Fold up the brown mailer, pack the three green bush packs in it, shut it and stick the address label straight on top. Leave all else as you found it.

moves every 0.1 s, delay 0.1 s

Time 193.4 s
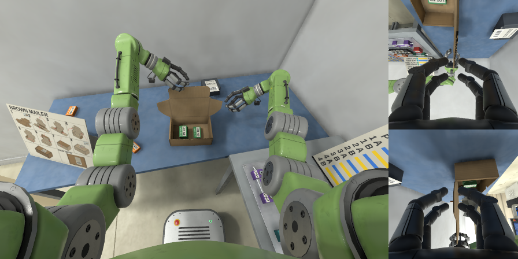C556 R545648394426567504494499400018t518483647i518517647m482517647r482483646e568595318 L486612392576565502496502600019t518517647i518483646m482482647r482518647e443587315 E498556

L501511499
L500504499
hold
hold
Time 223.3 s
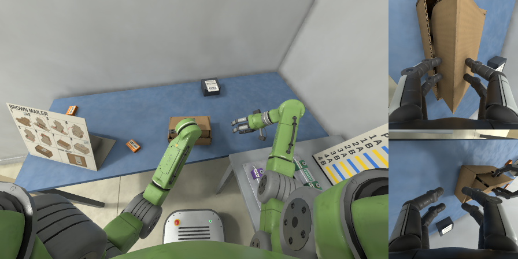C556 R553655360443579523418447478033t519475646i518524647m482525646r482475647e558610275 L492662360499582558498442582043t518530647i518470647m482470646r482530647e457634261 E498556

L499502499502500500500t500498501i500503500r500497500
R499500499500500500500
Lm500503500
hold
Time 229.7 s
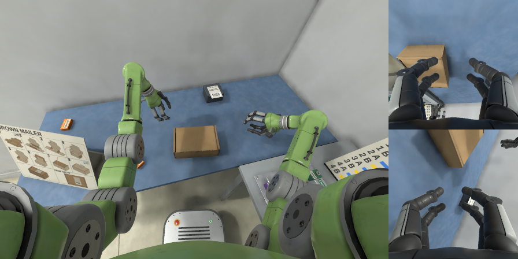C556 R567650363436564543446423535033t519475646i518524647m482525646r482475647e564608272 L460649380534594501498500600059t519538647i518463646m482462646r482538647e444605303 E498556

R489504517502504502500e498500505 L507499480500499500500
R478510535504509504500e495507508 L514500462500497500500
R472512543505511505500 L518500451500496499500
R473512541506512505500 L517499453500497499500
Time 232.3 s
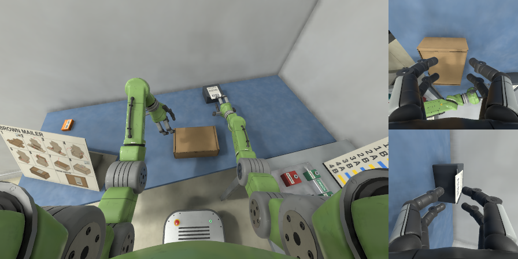C556 R538673425476526594493403525033t519475646i518524647m482525646r482475647e549628294 L467650360534594502493500600059t519538647i518463646m482462646r482538647e447612284 E498556

hold
R498499504
R496500509
R495500512
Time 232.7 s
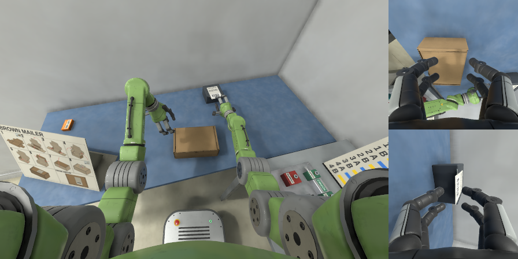C556 R538672426476526594493403525033t519475646i518524647m482525646r482475647e549628295 L467650360534594502493500600059t519538647i518463646m482462646r482538647e447612285 E498556

R496501512
R496499513
R497498511
R498498506
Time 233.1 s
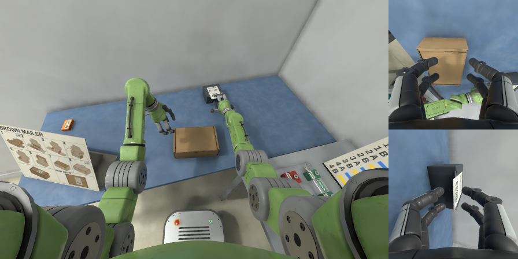C556 R536673432476526594493403525033t519475646i518524647m482525646r482475647e549626301 L467650360534594502493500600059t519538647i518463646m482462646r482538647e447612284 E498556

hold
hold
hold
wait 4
Rt499504500i500495500m500496500r500505500
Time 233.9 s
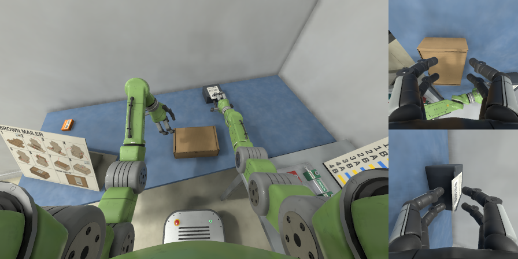C556 R536673433476526594493403525033t519475646i518524647m482525646r482475647e548625303 L467650360534594502493500600059t519538647i518463646m482462646r482538647e447612284 E498556

hold
Ri500495500m500496500r500505500
Rt500504501i500495500m500496500r500505500
Ri500495500m500496500r500505500
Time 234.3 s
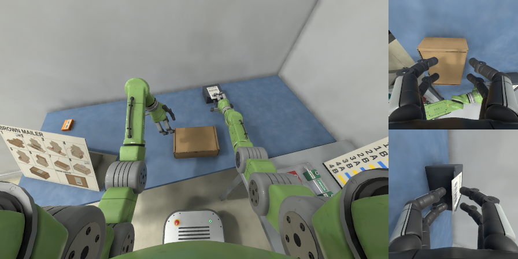C556 R536673433476526594493403525025t518479646i518520647m482521646r482480647e548625303 L467650360534594502493500600059t519538647i518463646m482462646r482538647e447612284 E498556

Rt500504500i500495500m500496500r500505500
Rt500505500i500495500m500496500r500505500
Rt500506500i500495500m500496500r500505500
Ri500495500m500496500r500505500
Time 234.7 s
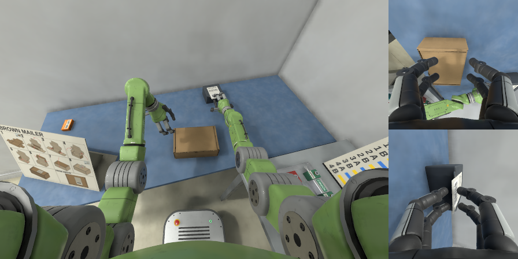C556 R536673433476526594493403525014t518484647i518514647m482517646r482485647e548625303 L467650360534594502493500600059t519538647i518463646m482462646r482538647e447612284 E498556

Rt500505500i500494500m500496500r500505500
Rt500505500i500494500m500496500r500505500
Rt500505500i500494500m500496500r500505500
Rt500505500m500496500r500505500
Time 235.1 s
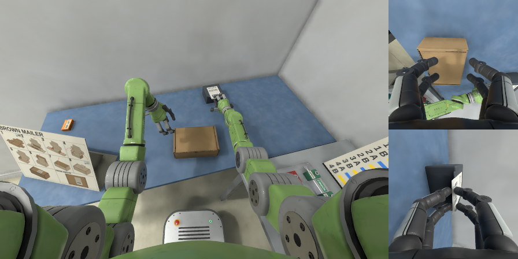C556 R536673433476526594493403525001t518491647i518508647m482512646r482491647e548625303 L467650360534594502493500600059t519538647i518463646m482462646r482538647e447612284 E498556

Rt500505500i500499499m500496500r500504500
Rm500496500
Rt500501499i500499499m500495500
Rt500504498i500491497m500496498r500506498
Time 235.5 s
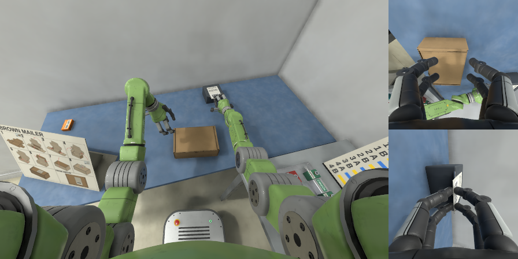C556 R536673433476526594493403525000t518494647i518509647m482509647r482494647e548625304 L467650360534594502493500600059t519538647i518463646m482462646r482538647e447612284 E498556

Rt500507496i500485494m500491495r500511494
Rt500510495i500482492m500488493r500515492
Ri500483492m500488494
Ri500484493r500514493
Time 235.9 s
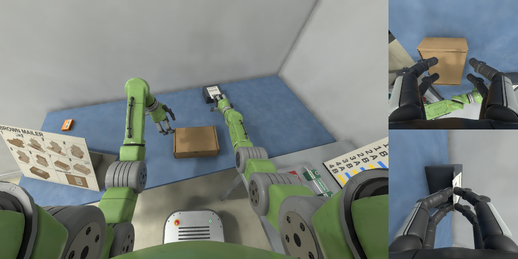C556 R536673433476526594493403525000t518494647i518507647m482508646r482495646e548625303 L467650360534594502493500600059t519538647i518463646m482462646r482538647e447612284 E498556

hold
hold
hold
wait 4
R500482495 Lt500495500i500505500m500505500r500495500
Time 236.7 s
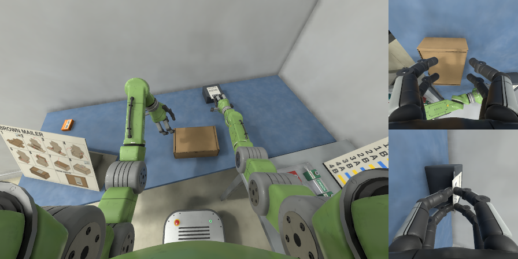C556 R536673433476526594494403525000t518495646i518507647m482508646r482495646e548625303 L467650360534594502493500600059t519538647i518463646m482462646r482538647e447612284 E498556

R500464493
R497455485500501500500e498493476 Lt500495500r500495500e500501502
R493455477 Lt500495500i500505500m500505500r500495500
R488465467500502500500 Lt500495500i500505500m500505500r500494500
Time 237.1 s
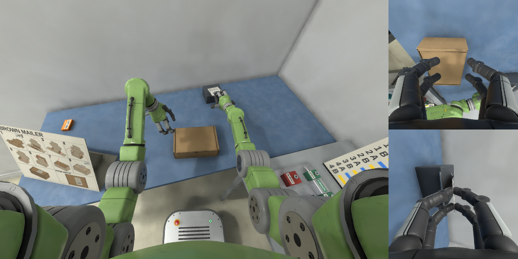C556 R535663430476527594493404526000t518495646i518506647m482508646r482496646e548623297 L467650360534594502493500600050t519533647i518467646m482467646r482533647e447613284 E498556

R483477459499503500500 Lt500495500m500505500r500494500
R480485454498503500500 Lt500494500i500505500m500505500r500494500
R479488452499502500500 Lt500494500i500505500m500505500r500494500
R480490456499502500500 Lt500494500m500505500r500494500
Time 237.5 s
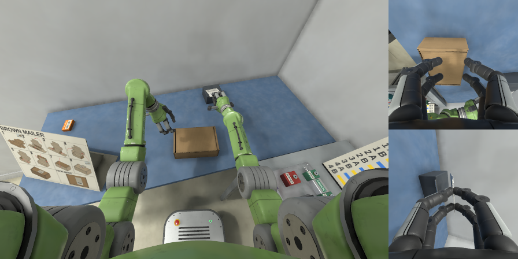C556 R529653415480529594494404528000t518495646i518506647m482508646r482496646e545616280 L467651360534594502493500600040t519527647i518472646m482472646r482527647e447614285 E498556

R482492462499502500500 Lt500494500i500505500m500505500r500494500
R483493467499502500500e499496470 Lt500494500i500504500m500505500r500494500
R482495464499502500500 Lt500494500i500504500m500505500r500494500
R482496457498503500500 Lt500494500i500504500m500505500r500494500
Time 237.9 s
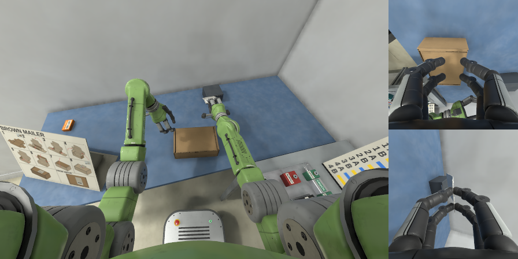C556 R522649399483531594495405530000t518495646i518506647m482508646r482496646e544607267 L467650361534594502493500600026t519519647i518477646m482477646r482520647e447613285 E498556

R480496452499503500500 Lt500495500i500504500m500505500r500494500
R480500451499503500500 Lt500495500i500504500m500505500r500494500
R480502450499503500500 Lt500495500i500504500m500505500r500494500
R480503451498503500500 Lt500495500i500504500m500505500r500494500
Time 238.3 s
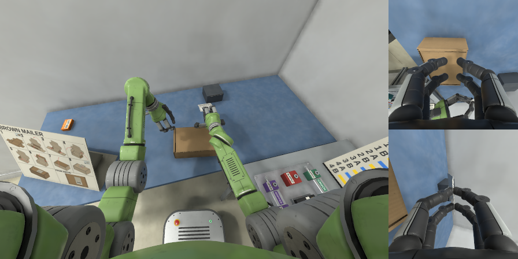C556 R514647380487533593496406533000t518495646i518506647m482508646r482496646e547613249 L467649361534594502493500600015t519513647i518482646m482483646r482514647e447613285 E498556

R480505451498502500500 Lt500495500i500504500m500505500r500494499
R480505452498502500500r500512495 Lt500495500i500504500m500505500r500494499
R480505451498503499500 Lt500496500i500504500m500505500
R479504451498503499500 Li500505500m500505500r500497500
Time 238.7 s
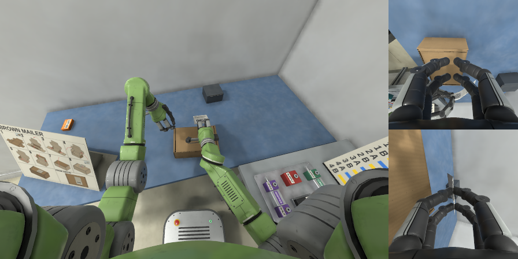C556 R507649360490536593497407536000t518495646i518506647m482508646r482496646e554616238 L467650361534594502493500600005t519507647i518486646m482489647r482507647e447613285 E498556

R484503463499502500500 Li500505500m500505500
R492502482 Li500505500m500505500
R498502495 Li500505500
Li500505499
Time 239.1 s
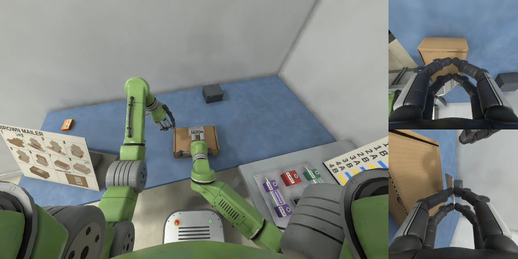C556 R501650346493537593498407537000t518495646i518506647m482508646r482496646e561617236 L467649361534594502493500600000t519505647i518490647m482492647r482506647e447613286 E498556

Lt500495498i500506498m500507497r500493497
Lt500496498i500504498m500506497r500494497
hold
R501501499
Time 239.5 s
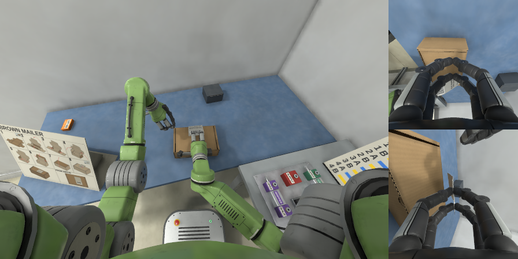C556 R501650346493537593498407537000t518495646i518506647m482508646r482496646e561617236 L467649361534594502493500600000t519505647i518492647m482493647r482506647e447613285 E498556

Lt500496498i500505497m500507497r500493497
hold
Li500505498m500506497
Lr500494497
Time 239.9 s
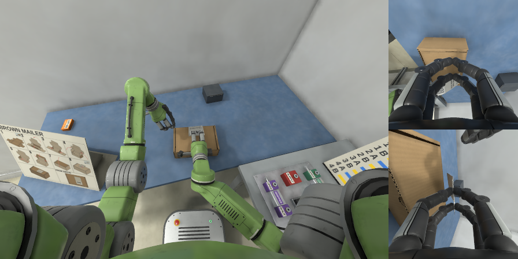C556 R501650346493537593497407537000t518495646i518506647m482508646r482496646e561617236 L467649361534594502493500600000t519504646i518492646m482493647r482506647e447613285 E498556

R499501499
R499505500
R500509501 Li500505498
R500511502e498510501 Le500499500
R499511501500499500500 Lt500497499r500495498
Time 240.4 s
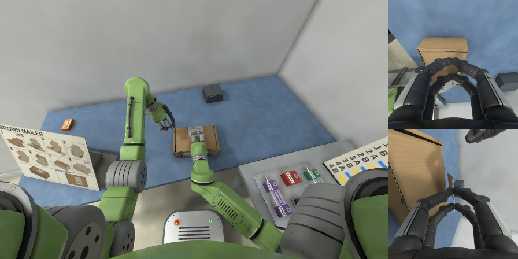C556 R501653346493537593497407537000t518495646i518506647m482508646r482496646e561618236 L467649361534594502493500600000t519504646i518491647m482493647r482506647e447613285 E498556

R500512497 Lm500505498
R501511495499500500500 L504500500500500501500
R500511494497500500500 L521505501500500506500t500497498
R500509494495500500500 L538509503499500511500i500504498
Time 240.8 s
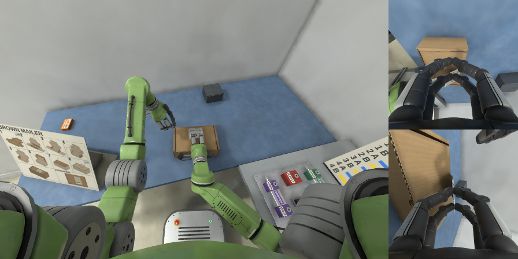C556 R501657346493538592497408538000t518495646i518506647m482508646r482496646e561620236 L468649361533595502493500600000t519504647i518492647m482493647r482506647e448612286 E498556

R501508495492500499500 L547510505499500514500
R501507497490500499500 L548511505500499515500
R500505498489500499500 L548512505500499515500r500496498
R500503498489500499500 L544515504500500513500t500498499m500504498
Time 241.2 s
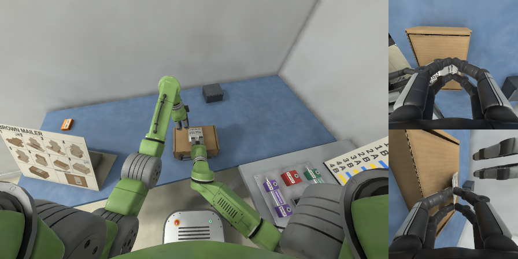C556 R501661344493549587496413549000t518495646i518506647m482508646r482496646e560618237 L486654363513599501492500600000t519504646i518492646m482493647r482506647e458611290 E498556

R499503499489500500500 L533525502500500510500
R499503499490500500500 L520532501500500506500
L509527499
L502516499501500500500m500504498r500496498
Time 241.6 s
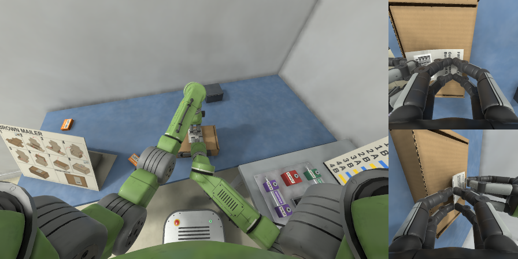C556 R500663344494561579496421561000t518495646i518506647m482508646r482496646e557615238 L498665365500600499493501600000t519505646i518492646m482493647r482506646e468611294 E498556

L499511499
L498509499
Lm500504498
L498508498t500488494i500519491m500520490r500482490
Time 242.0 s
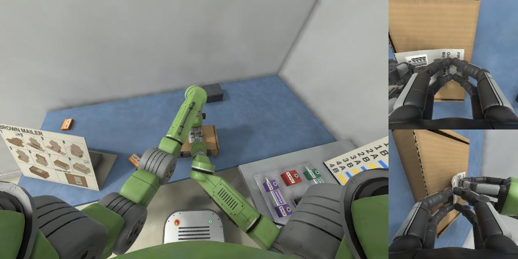C556 R501663344494561579496421561000t518495646i518506647m482508646r482496647e557615239 L499668365500600501493499600000t519504646i518491646m482493646r482505646e469613295 E498556

Lt500478487i500532480m500533479r500469479
Lt500475484i500536475m500537474r500464474
hold
hold
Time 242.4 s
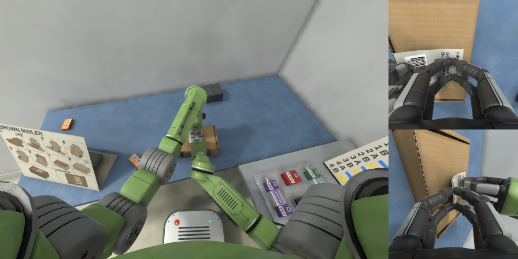C556 R500663344494561579496421561000t518495646i518506647m482508646r482496647e557615239 L499668366500600501493499600000t519502645i518493645m482494645r482504645e469613295 E498556

R500499500 Lm500536475
R500499501t500508496i500485492r500513493 Lr500464475
Lm500537475
Lt500475485i500536476
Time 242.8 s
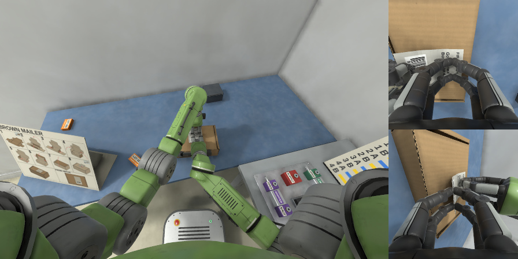C556 R501663344494561579496421561000t518495646i518506647m482508646r482496646e557615239 L499668366500600501493499600000t519502645i518493645m482495645r482504645e469613295 E498556

hold
Rt500508497i500485493r500512494 Lt500475484
Rt500504499i500493497m500495498r500506497 Lm500537474
Rt500499500i500500501m500501500r500500501
Ri500501500r500499500
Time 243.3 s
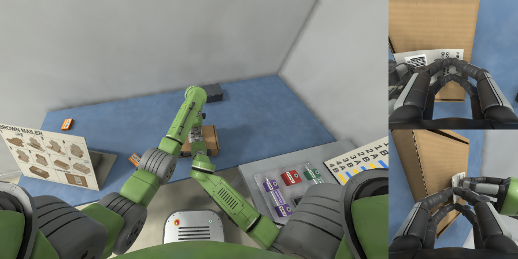C556 R501663344494561579496421561000t518495646i518506647m482508646r482496646e557615239 L499668366500600501493499600000t519502645i518493645m482495645r482504645e469613295 E498556

Rt500498500i500502500m500502500r500498500
Rt500498499i500502499m500502499r500497499
Rt500496500i500504500m500503500r500496500
Rt500491500i500508500m500508501r500489500
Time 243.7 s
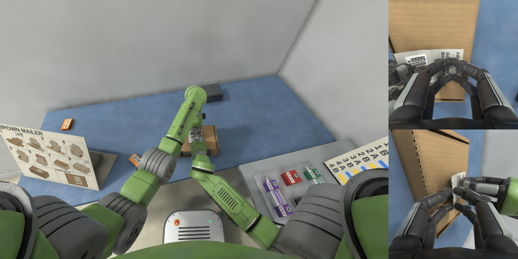C556 R501663344494561579496421561000t518493646i518508647m482510646r482494647e557615239 L499668366500600501493499600000t519502645i518493645m482495645r482504645e469613295 E498556

Rt500490500m500506501r500488500
Rt500491500m500503501r500488500
hold
hold
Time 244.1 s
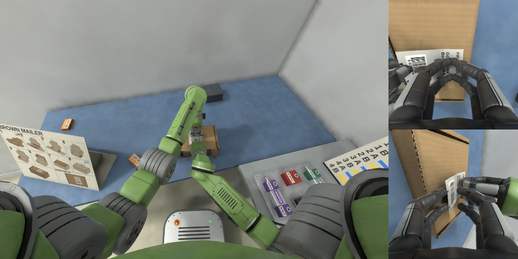C556 R501663344494561579496421561017t518482646i518515647m482516647r482483647e556615239 L499668366500600501493499600000t519502645i518493645m482494645r482504645e469613295 E498556

Rt500503499i500494498m500496498r500505498
Rt500507498i500489496m500491496r500512496
Rt500510497i500485494m500487495r500517495
Rm500490496r500512496
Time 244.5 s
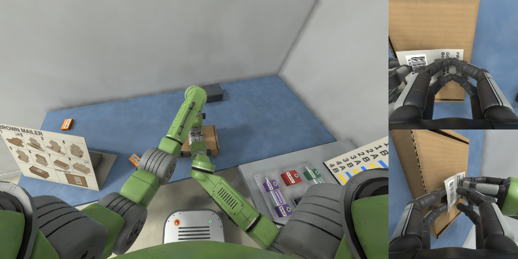C556 R501663344494561579496421561012t518483646i518511646m482512645r482484646e556615239 L499668365500600501493499600000t519502645i518493645m482495645r482504645e469613295 E498556

Rt500506498i500494498m500494498r500507498
Rt500501500i500500501m500499500r500501500
Rt500499501i500502502m500501501r500498501
Rt500498502i500503502m500502502r500497502
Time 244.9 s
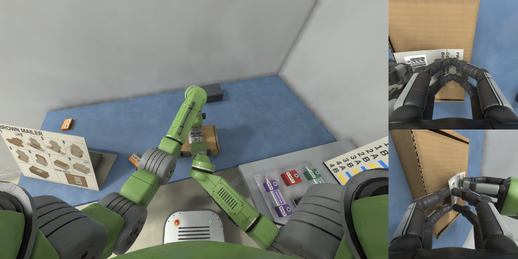C556 R501663344494561579496421561000t518489644i518504643m482506643r482491644e556615239 L499668365500600501493499600000t519502645i518493645m482495645r482504645e469613294 E498556

Rm500503502
Ri500503502
hold
Rm500501501e499495501
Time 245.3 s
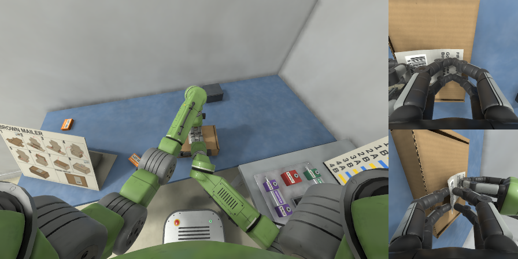C556 R501663344494561579496421561003t518487646i518506645m482508645r482489646e557615239 L499668366500600501493499600000t519502645i518493645m482495645r482504645e469613295 E498556

R499499498m500501501
R500499495i500501500m500501501r500499501e502500498 Le499500499
R501500493m500501500e504505497
R501499492e505504496 Le499502499
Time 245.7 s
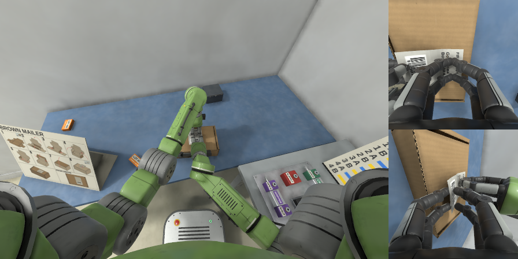C556 R501664344494561579496421561005t518487647i518508646m482510646r482488646e557615239 L499669365500600501493499600000t519502645i518493645m482494645r482504645e469614294 E498556

R501498491m500501500e505503496 Le499501499
R501497490t500500499 Lr500464474
R501498491
R501499493499500499500
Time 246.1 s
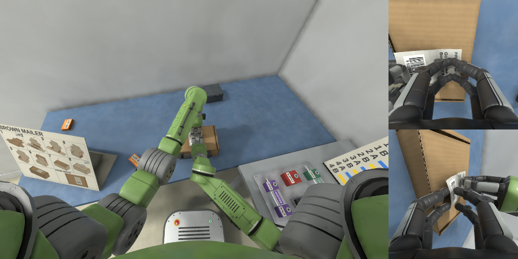C556 R501663342494561579496421561006t518486647i518508646m482510646r482486648e559616237 L499668365500600500493500600000t519502645i518493645m482494645r482504645e469613294 E498556

R500499496
R500499497t500498501i500507501m500505501r500498499
Rr500497499
R500499498r500497499
